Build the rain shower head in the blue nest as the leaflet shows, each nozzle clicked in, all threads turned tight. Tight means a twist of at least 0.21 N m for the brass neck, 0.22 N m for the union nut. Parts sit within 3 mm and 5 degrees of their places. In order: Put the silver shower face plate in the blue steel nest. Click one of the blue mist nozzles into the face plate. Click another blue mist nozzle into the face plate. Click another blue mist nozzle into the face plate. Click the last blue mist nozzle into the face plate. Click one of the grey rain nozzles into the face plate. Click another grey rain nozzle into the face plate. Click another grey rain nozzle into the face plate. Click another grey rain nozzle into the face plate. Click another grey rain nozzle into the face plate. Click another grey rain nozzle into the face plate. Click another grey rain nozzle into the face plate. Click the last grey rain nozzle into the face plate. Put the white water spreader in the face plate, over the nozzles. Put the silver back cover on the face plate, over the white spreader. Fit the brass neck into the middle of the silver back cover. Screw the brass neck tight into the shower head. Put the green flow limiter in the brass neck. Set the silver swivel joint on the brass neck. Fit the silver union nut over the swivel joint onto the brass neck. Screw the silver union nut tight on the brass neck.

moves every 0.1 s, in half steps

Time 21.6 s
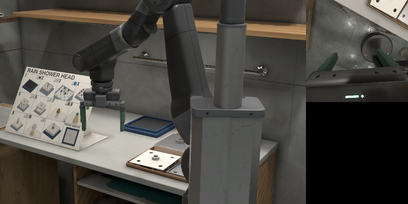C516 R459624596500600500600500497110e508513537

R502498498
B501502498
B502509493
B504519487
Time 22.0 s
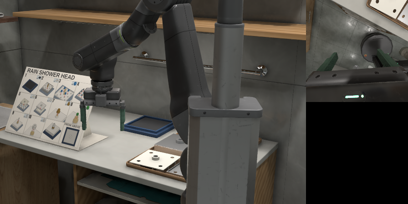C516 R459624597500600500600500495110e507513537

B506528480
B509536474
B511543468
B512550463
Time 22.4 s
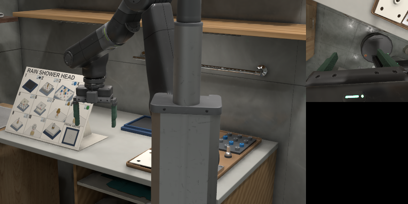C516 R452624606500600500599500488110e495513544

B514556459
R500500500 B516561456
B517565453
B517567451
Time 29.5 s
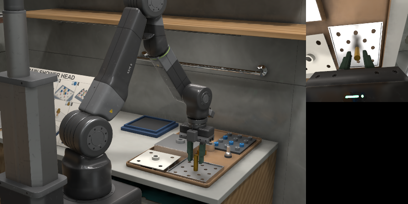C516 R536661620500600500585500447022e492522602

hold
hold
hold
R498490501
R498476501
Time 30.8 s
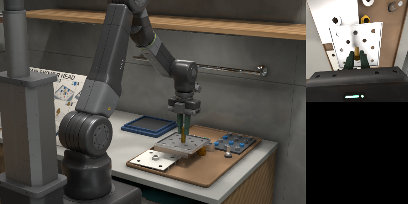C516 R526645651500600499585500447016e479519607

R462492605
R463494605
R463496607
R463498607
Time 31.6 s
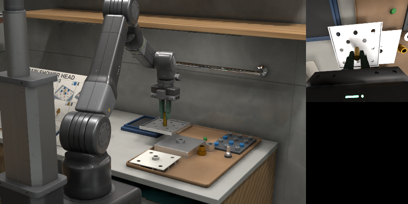C516 R510645697500600499585500447016e472532630

R464504605
R464504605
R464506605
R464510605
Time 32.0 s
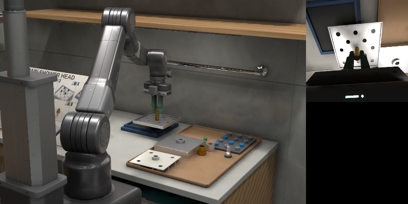C516 R503647718500600499585500447016e469543644

R466514597
R469520590
R477522569
R487524540
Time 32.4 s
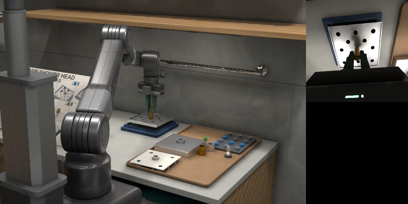C516 R496652738500600499585500447016e466559656

R496514515
R498504501
hold
hold
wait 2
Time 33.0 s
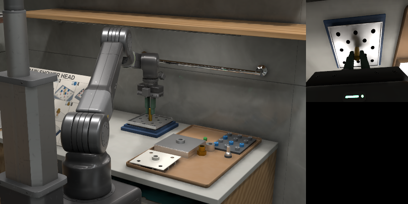C516 R496654739500600500585500447016e466562658

hold
R503494497
R505494496
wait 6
R497496497
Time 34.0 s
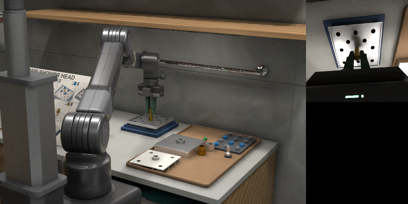C516 R496654739500600500585500447016e466562658

R495500498
R496502500
R499506498
R501508497
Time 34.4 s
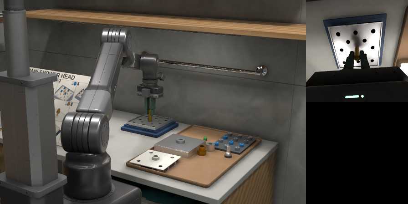C516 R495656740500600500585500447016e466562658

R501508497
R501504497
hold
hold
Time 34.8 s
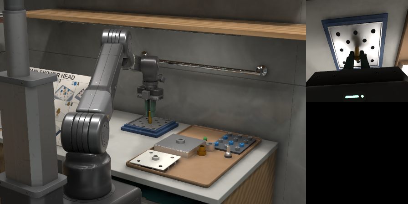C516 R496657740500600500585500447016e466563659

hold
R500498496500498500510
hold
R499498498500500500500
R499498498
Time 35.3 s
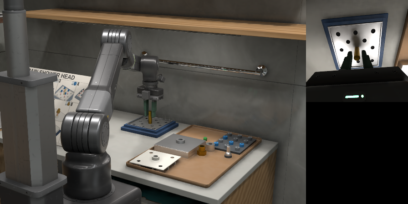C516 R496657739500600500585500448026e466563659

R501490497
R501476497
R501460497
R500450496
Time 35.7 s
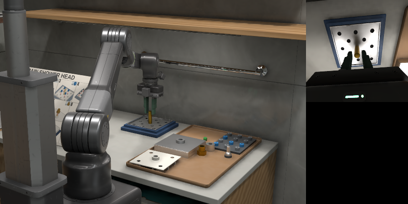C516 R496653740500600500585500447026e465561658

R512452486
R529464472
R549480453500500500503
R568490436
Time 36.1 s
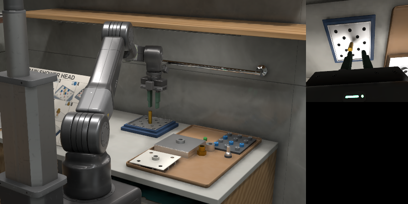C516 R501646734500600500585500447026e468555653

R580498427
R584504422
R584510422
R582512423
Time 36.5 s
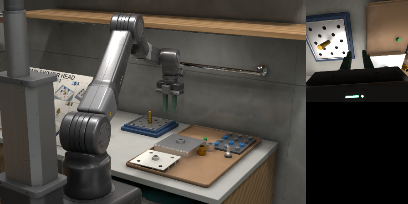C516 R517646720500600500585500447029e477548645

R582512423
R582512423
R582516423
R581518424
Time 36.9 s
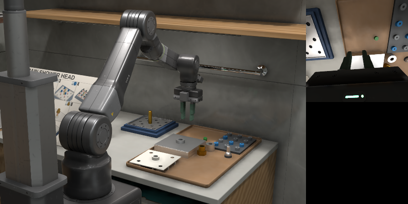C516 R534649704500600500585500447029e487545639

R581520424
R580520427
R577526430
R568530436
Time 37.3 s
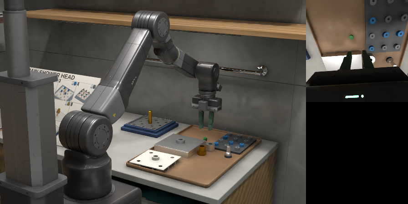C516 R554655687500600500585500447029e497546633

R552530449
R532526469
R513518486
R504508494
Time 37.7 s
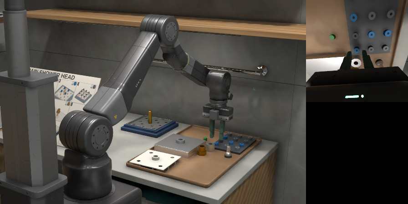C516 R562661680500600500585500447029e503548631

hold
hold
hold
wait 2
R496498502
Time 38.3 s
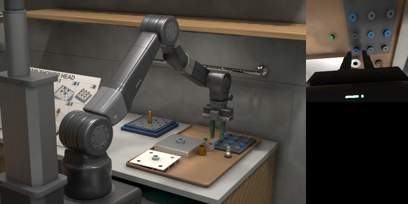C516 R562661679500600500585500447029e503548631

R494498502
hold
hold
R499500498
hold
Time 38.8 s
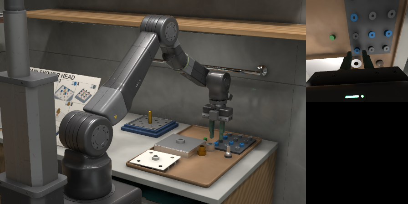C516 R562661680500600500585500447029e503548632

hold
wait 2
R497508499
R498518501
R500524500
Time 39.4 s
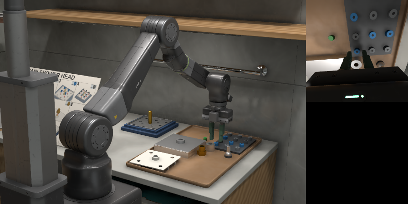C516 R562663680500600500585500447029e504550632

R499520498
R499512498
hold
hold
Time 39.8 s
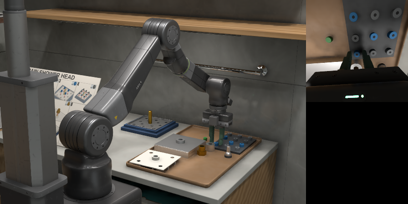C516 R562667680500600500585500447029e504551633

R497498499500500500471
hold
hold
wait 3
R499496498
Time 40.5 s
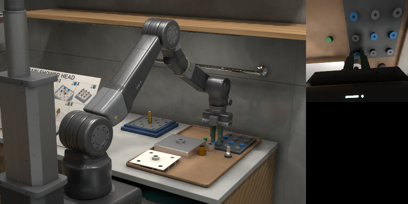C516 R562667680500600500585500447016e504551633

R499486498
R496472502
R483462512
R466460523
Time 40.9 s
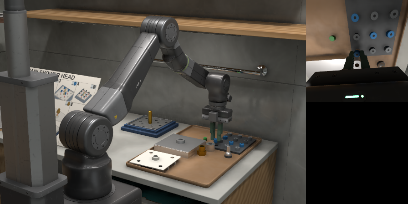C516 R561663680500600500585500447016e503549632

R446464541
R428474555
R418480561
R417486564
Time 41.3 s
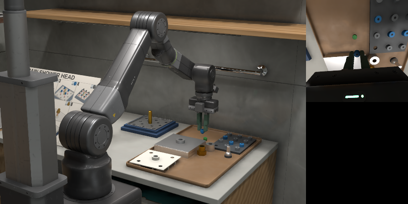C516 R547656692500600500585500447016e493546636

R417490564
R418494563
R418496563
R416498562
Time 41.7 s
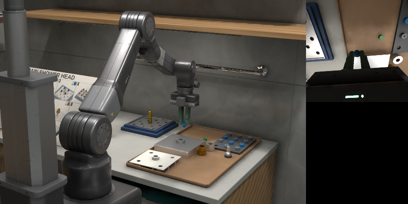C516 R529655706500600499585500447016e483546642

R417498564
R417500564
R418504563500502500500
R419508561
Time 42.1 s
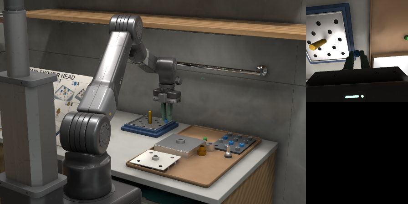C516 R511655720500600499585499447016e474550648

R428512555
R437518547
R460524528
R481522512
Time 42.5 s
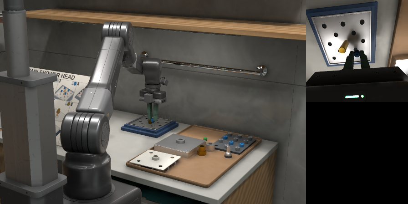C516 R498659730501600499585499447016e467557654

R496512502
R500502500
hold
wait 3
R502498495
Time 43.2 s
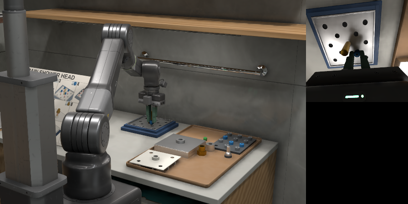C516 R497661731500600499585499447016e467558655

hold
R503498497
hold
R501498497
hold
R501500497
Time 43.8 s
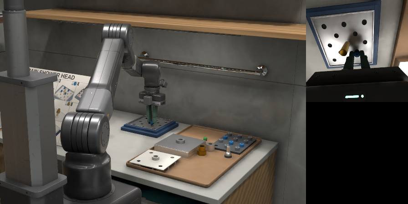C516 R498661731500600499585499447016e467558655

R501504497
R501506497
R499506498
R501508497
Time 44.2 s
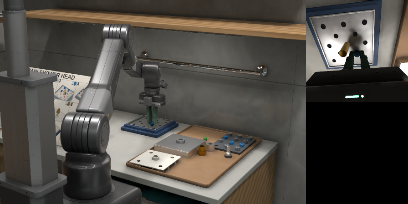C516 R498662731500600500585499447016e467558655

R501512497
R501514497
R501518497
R501518497
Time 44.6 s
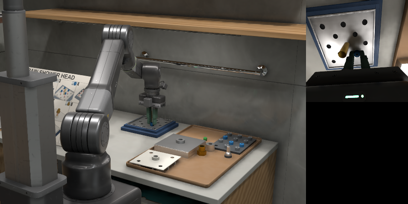C516 R498663731500600500585500447016e467559656

hold
R500506496
R500500496
R500496496
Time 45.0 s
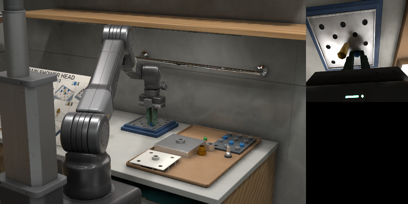C516 R498664731500600500585500447016e467559656

hold
hold
R501496497500500500510
R499496498500500500506
hold
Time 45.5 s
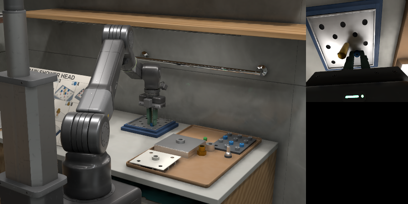C516 R498664731500600499585499447016e467559656

hold
hold
R501498497
R501490497
R503478497
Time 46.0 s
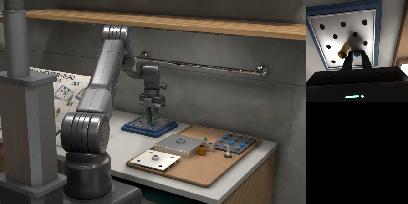C516 R498663731500600499585499447022e467559656

R517466488500500500506
R539462475
R565464459
R584474447
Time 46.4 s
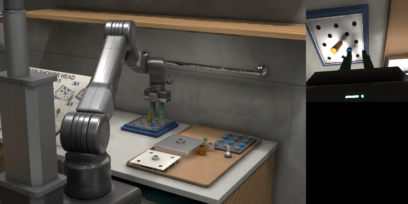C516 R506656726500600499585499447028e471554652

R595482442
R596488439
R597490441
R598494440
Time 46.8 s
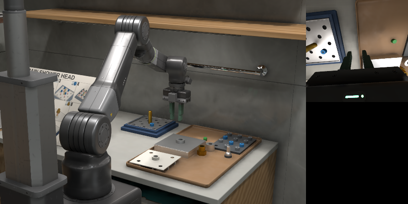C516 R526653714500600499585500447028e482550645

R598498440
R598498439
R596500439
R597502441
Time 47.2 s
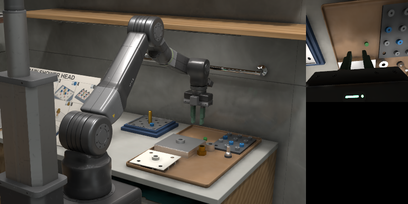C516 R547653701500600500585500447028e493550640

R597506441500498500500
R597510441
R591514443
R582520447
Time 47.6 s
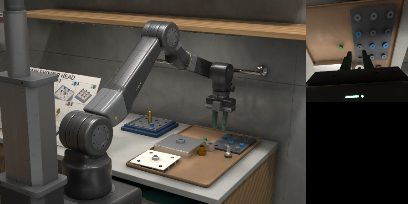C516 R566655690500600500585500447028e505554635

R563526460
R538526477
R515520489
R503508497
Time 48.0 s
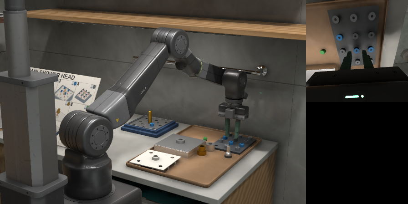C516 R578661683500600500585500447028e512559634

hold
hold
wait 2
R497498499
R496498500
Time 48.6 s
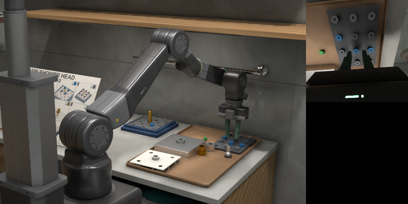C516 R578661683500600499585500447028e512559634

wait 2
R497498499
hold
R497500499
R497508499
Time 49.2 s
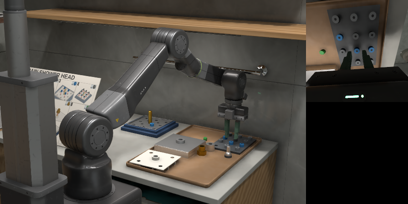C516 R577662683500600500585500447028e512559634

R498518501
R498524501
R499522498
R499512498
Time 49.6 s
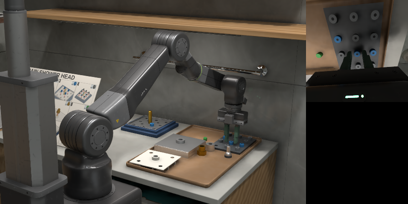C516 R577666683500600499585500447028e513561635

hold
hold
R497498499500500500472
hold
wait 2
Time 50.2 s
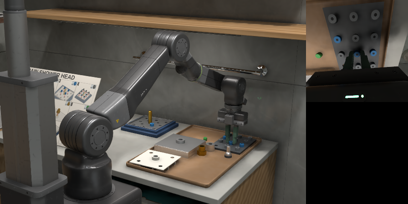C516 R577667683500600499585500447017e513562635

hold
hold
R499496498
R497484499
R494470501
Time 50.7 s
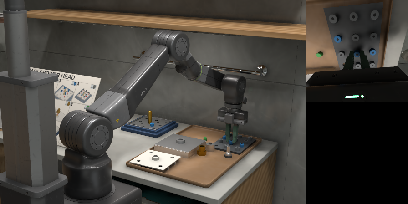C516 R577665683500600499585500447016e513561635

R477458512
R456454525
R430456539
R413462550
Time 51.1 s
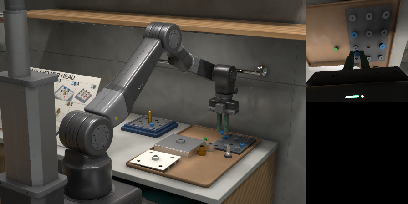C516 R566656690500600500585500447016e506555635

R404468556
R404472556
R402476555
R402478555
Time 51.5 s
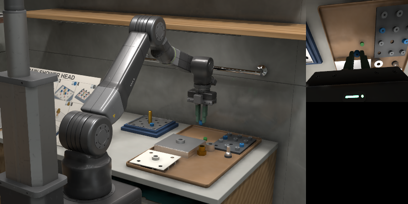C516 R548651701500600499585499447016e493549639

R402480555
R404480554
R404482556
R403484557
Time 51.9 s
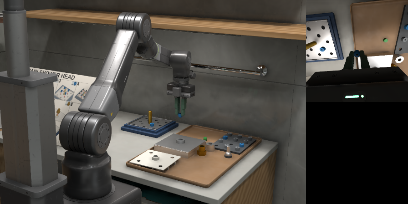C516 R528647713500600499585499447016e482548643

R402486555
R402486555
R403490557
R404494556
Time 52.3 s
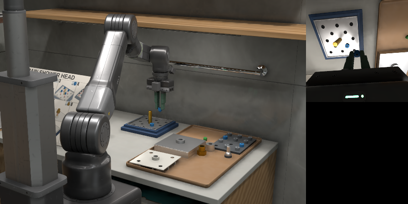C516 R504644727500600499585499447016e471549648

R407498553
R414506548
R435520537
R461532521
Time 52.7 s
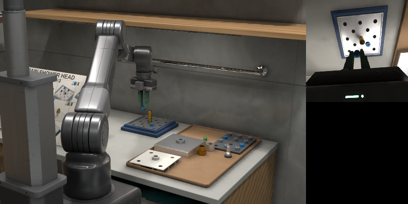C516 R488646736500600499585499447016e461555654

R484550509
R496562500
R501558497
R501540497
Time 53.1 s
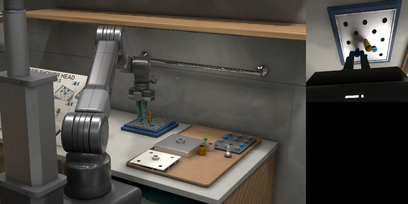C516 R486660738500600499585500447016e461560658

R501518497
hold
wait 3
R503498497
hold
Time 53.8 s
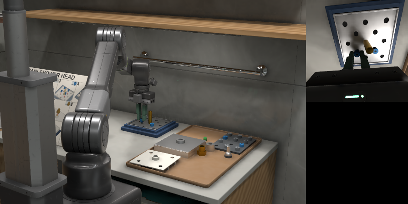C516 R486661738500600499585500447016e461561658

R503498497
hold
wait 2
R500502496
R500506496
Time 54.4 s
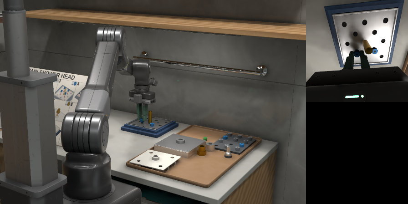C516 R487661737500600499585500447016e461561658

R500506496
R501506497
R501510497
R501514497
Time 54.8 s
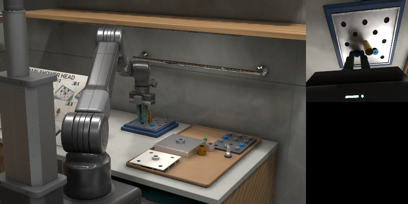C516 R487663737500600499585500447016e461562659

R501516497
R501518497
hold
hold
